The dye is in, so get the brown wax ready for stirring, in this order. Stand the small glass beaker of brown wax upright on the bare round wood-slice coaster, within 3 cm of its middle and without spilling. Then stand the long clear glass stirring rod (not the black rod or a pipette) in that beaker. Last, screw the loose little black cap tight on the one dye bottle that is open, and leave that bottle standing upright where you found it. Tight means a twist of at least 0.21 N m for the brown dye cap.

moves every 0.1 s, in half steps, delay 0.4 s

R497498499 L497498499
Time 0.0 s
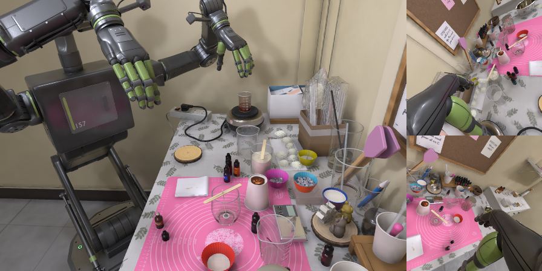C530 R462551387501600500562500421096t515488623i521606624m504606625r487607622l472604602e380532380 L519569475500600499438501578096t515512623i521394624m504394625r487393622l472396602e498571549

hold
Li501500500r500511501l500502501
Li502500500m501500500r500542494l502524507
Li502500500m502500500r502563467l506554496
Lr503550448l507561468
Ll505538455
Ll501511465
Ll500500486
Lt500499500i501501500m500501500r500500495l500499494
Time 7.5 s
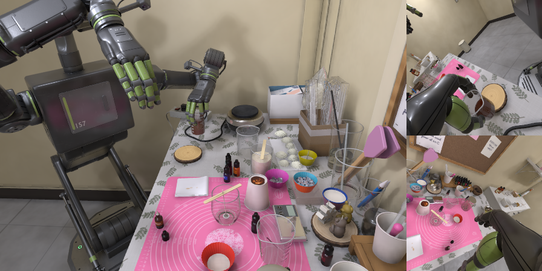C530 R462551387500600500562500421096t515488623i521606624m504606625r487607622l472604602e380532380 L487609466495599491551510586046t515483624i524423625m506423625r490457556l478459551e491602552

L485538489
L494534496
L497520499
L497506499500502500500
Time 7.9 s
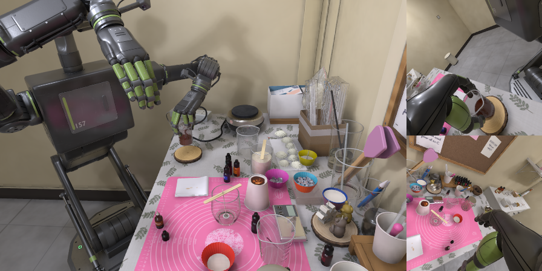C530 R462551387500600500562500421096t515488623i521606624m504606625r487607622l472604602e380532380 L477615458493600493568510572046t514483624i524423625m506423625r490457556l478459551e497587550

hold
L499496498t502483497
hold
hold
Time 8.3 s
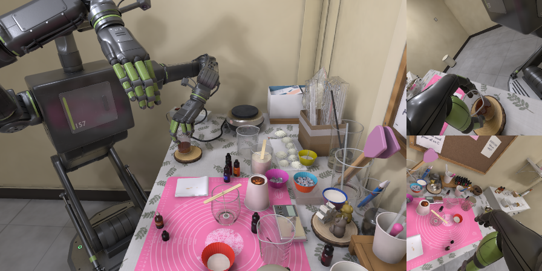C530 R462551387500600500562500421096t515488623i521606624m504606625r487607622l472604602e380532380 L475621457493599492570511571046t514483624i524423625m506423625r490457556l478459551e498585549

L498502501
L497508499
L497510499
L497508499
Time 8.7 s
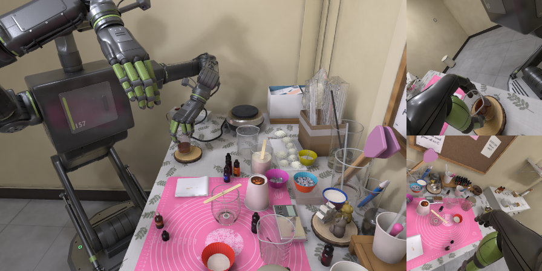C530 R462551387500600500562500421096t515488623i521606624m504606625r487607622l472604602e380532380 L475621457493599492571511570046t515483624i524423625m506423625r490457556l478459551e498584549

L497498499
L500496500
hold
hold
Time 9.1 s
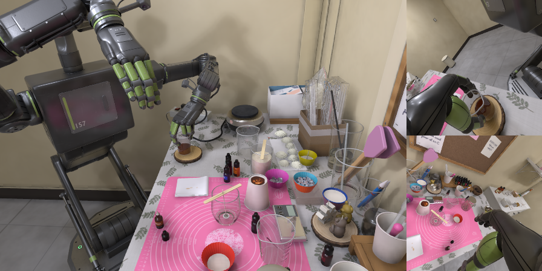C530 R462551387500600500562500421096t515488623i521606624m504606625r487607622l472604602e380532380 L475623457493599492570511570046t515483624i524422625m506422625r490457556l478459551e498584549

hold
hold
Lt501486498i499507499m500506499
Lt500495500i500503500m500502500
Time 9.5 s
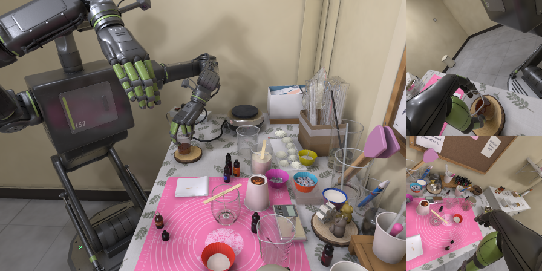C530 R462551387500600500562500421096t515488623i521606624m504606625r487607622l472604602e380532380 L476623457493599493571511570046t515483624i524422625m506422625r490457556l478459551e498584549

Lt500501500i500499500m500499500
Lt500503500i500497500m500497500
Lt500504500i500495500m500495500
Lt500510500i500490500m500490500r500502503l501502502
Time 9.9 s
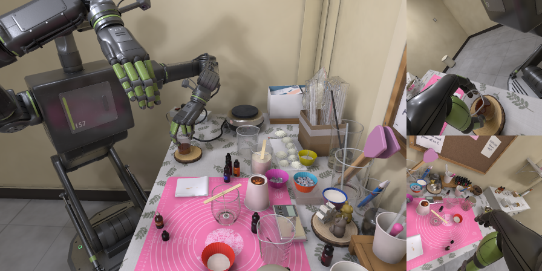C530 R462551387500600500562500421096t515488623i521606624m504606625r487607622l472604602e380532380 L476623457493599492570511570046t515483624i524422625m506422625r490457556l478459551e498584549

Lt500508500i500493500m500493500r500502506l500502505
Lt500505500i500497500r500502506l500502505
L497496499t500504500i500497500m500497500r500500503
L497482499t500504500i500496500m500496500r500500502l501500502
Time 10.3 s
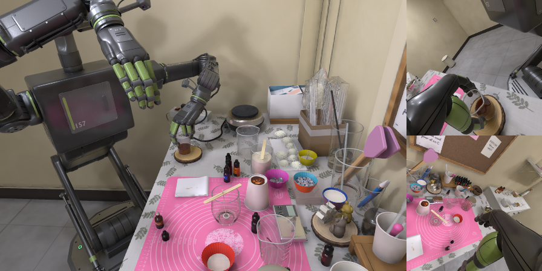C530 R462551387500600500562500421096t515488623i521606624m504606625r487607622l472604602e380532380 L476623457493599492571511570054t515487624i524418625m506418625r490457556l478459551e498584549

L497464499i500497500r500500502l501500502
L498448501r500501503
L498438501r500500502l500500502
L499444498r500500502
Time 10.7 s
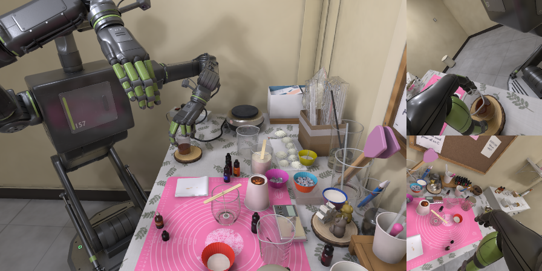C530 R462551387500600500562500421096t515488623i521606624m504606625r487607622l472604602e380532380 L476622457493599493570511570069t515495624i524411625m506411625r490459562l478461556e498584549

L497460499
L497480499l500500501
L500492500
hold
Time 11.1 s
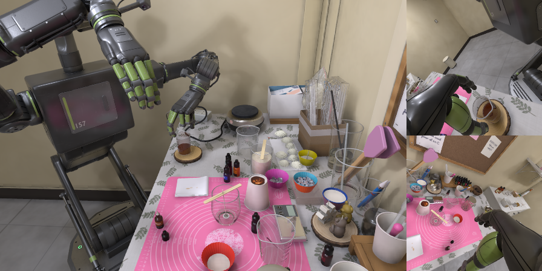C530 R462551387500600500562500421096t515488623i521606624m504606625r487607622l472604602e380532380 L476611457493599492570511570074t515497624i524409625m506408625r490460565l479461559e498580549

hold
hold
hold
hold
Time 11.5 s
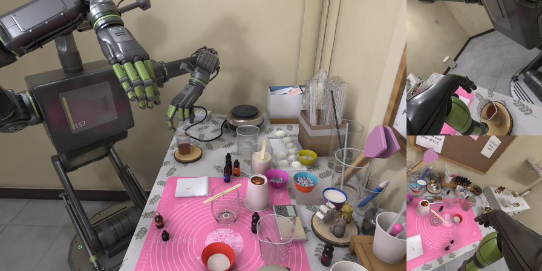C530 R462551387500600500562500421096t515488623i521606624m504606625r487607622l472604602e380532380 L476607457493599492570511570074t515498624i524409625m506408625r490460566l478461560e499577548

L496500500
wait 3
Li499499500m500501500
Lt500503500i498496500m499513497
Lt500508500i495491500m499535483
Lt500512499i494490499m500542465
Lt500511498i493490498m501530459
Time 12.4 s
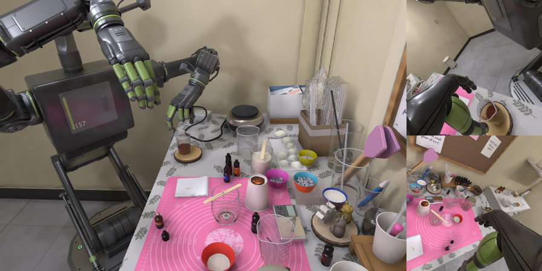C530 R462551387500600500562500421096t515488623i521606624m504606625r487607622l472604602e380532380 L475608457493599492570511570074t515498624i524409625m506408625r490460566l478461560e499577548

Lt500507499m501514472
Li498497499
Lm500502493
Lm500500495
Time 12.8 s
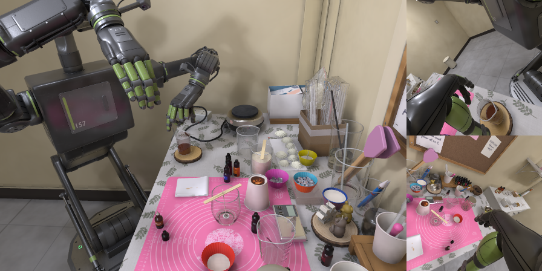C530 R462551387500600500562500421096t515488623i521606624m504606625r487607622l472604602e380532380 L475608457492599492570511570069t515507624i518399625m505449598r490460566l478461560e499577548

L500490500500496500500t500485501i500511502
L504474499498490501500t500483500i500512502
L507456495498484501500t500486498i500513501
L511440494496476501500t500490492i500511492
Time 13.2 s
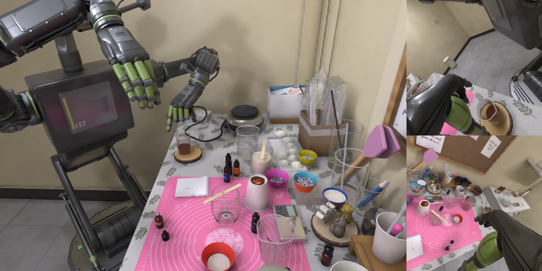C530 R462551387500600500562500421096t515488623i521606624m504606625r487607622l472604602e380532380 L475608457492599492570511570072t515512623i515394623m506457577r490460566l478461560e499577548

L512430493497472503500t501488484i500511488
L512430493497472503500i501511484
L511440494497476503500t501489490i501510489
L507454495496482501500t501490496i502510494
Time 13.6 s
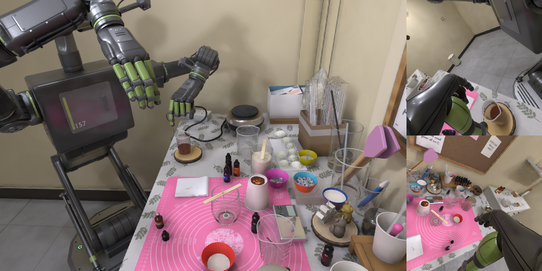C530 R462551387500600500562500421096t515488623i521606624m504606625r487607622l472604602e380532380 L477601457493599490564512576047t515495622i515409625m506457575r490460566l478461560e499578548

L503472497498490501500t501489499i501509499
L501486497500496500500i501505500
Li500505500
Lt499506500i500502499m500500499
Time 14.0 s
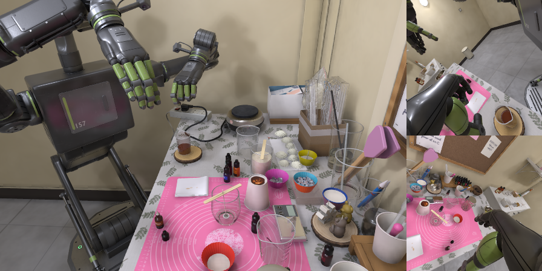C530 R462551387500600500562500421096t515488623i521606624m504606625r487607622l472604602e380532380 L480587455492599486548516586026t516481607i516424608m506457575r490460566l478461560e498576549

Lt500503500i500503500
Lt500499500
L499498498
L504498499500496500500t500499499i500502499
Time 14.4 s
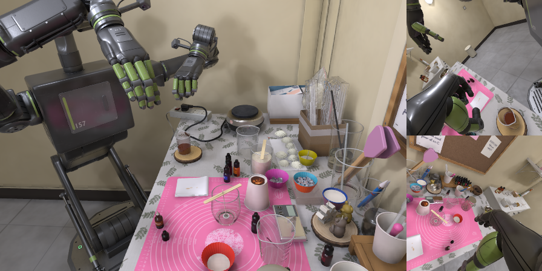C530 R462551387500600500562500421096t515488623i521606624m504606625r487607622l472604602e380532380 L480585455492599485545516588013t517472607i517432608m506457575r490460566l478461560e498574549

L512498498500492500500t501496498i501505498m500500498r500500498l500500498
L523496498498486501500t500499500i500501500m500500501r499500500l501500500
L531496497498482501500t500497499i500502499m500499500r500500499l501500499
L538494494498478501500t500500501i500498501m500500502r500500501l500500501
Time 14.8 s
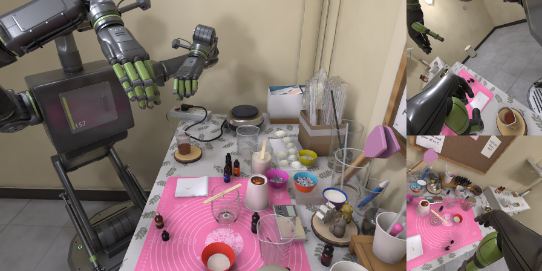C530 R462551387500600500562500421096t515488623i521606624m504606625r487607622l472604602e380532380 L480585455492599485545516588013t517473607i517434608m506457574r490460566l478461560e498574549

L544494492498474501500
L550494492499472503500t500501501m500500501e506524493
L557494491497470503500t500501500e507534491
L562492487495466504500e510536486
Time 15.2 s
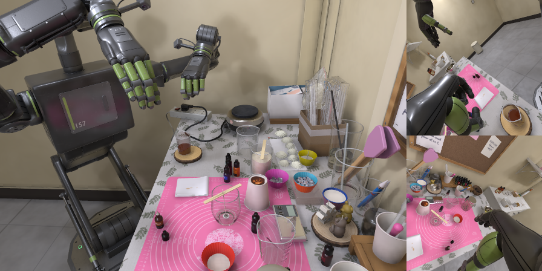C530 R462551387500600500562500421096t515488623i521606624m504606625r487607622l472604602e380532380 L486585454493598484534518592009t517471606i518436607m506457573r490460565l479461559e498577549

L563496487496464506500e510532481
L562492483496464506500e511524479
L563490480496462506500e515522471
L562488477496464506500e517518466
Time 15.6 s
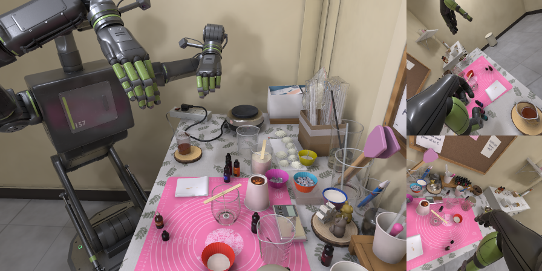C530 R462551387500600500562500421096t515488623i521606624m504606625r487607622l472604602e380531380 L498584453494598480513521597011t517471606i518435608m506457574r490460566l478461560e499581548

L558488474496466506500e518516463
L556484472496466506500
L551482470495466504500
L546478470496468501500e516496464
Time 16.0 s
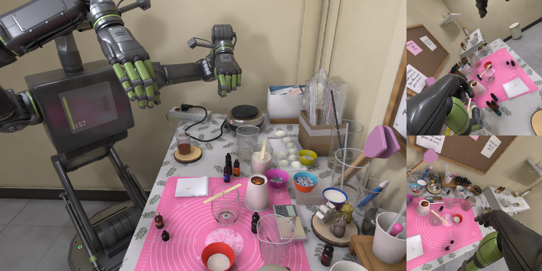C530 R462551387500600500562500421096t515488623i521606624m504606625r487607622l472604602e380531380 L512582449495597476485523596011t517472606i518435608m506457574r490460566l478461560e502587543

L542476471496470501500e515490466
L539474472496472501500e514488465
L533474475496474500500e512486470
L529472476495476498500e510484475
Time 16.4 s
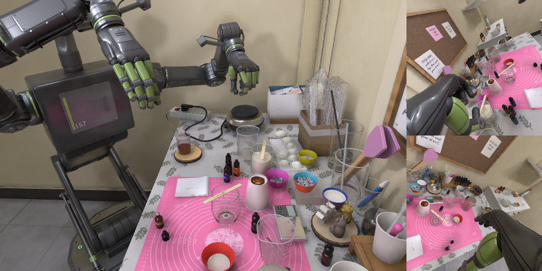C530 R462551387500600500562500421096t515488623i521606624m504606625r487607622l472604602e380532380 L525580443497596472461525589011t517472606i518435608m506457574r490460566l478461560e506590534

L523472481495480498500e509486473
L519474482497482497500e508486476
L514478486497486497500e505486485
L510482492497490497500e503488490
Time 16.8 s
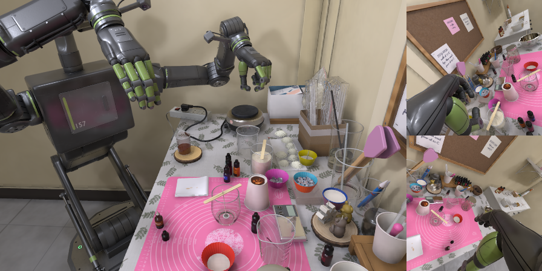C530 R462552387500600500562500421096t515488623i521606624m504606625r487607622l472604602e380532380 L533575437502595469444526578011t517472606i518435608m506457574r490460566l478461560e509587526

L505488496499494498500e501494497
Le500496500
L497496499
hold
